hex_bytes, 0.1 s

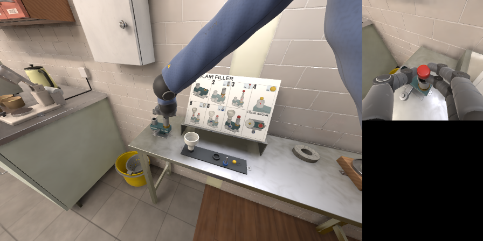R -100 390 651, -17 61 77, 99 8 15, 16, tips 0 -21 175, 15 20 178, -15 15 176. Camera 563, 0 57 82, 100 0 0

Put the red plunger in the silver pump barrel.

7E2806828800800800FE0800800800800800800800800800
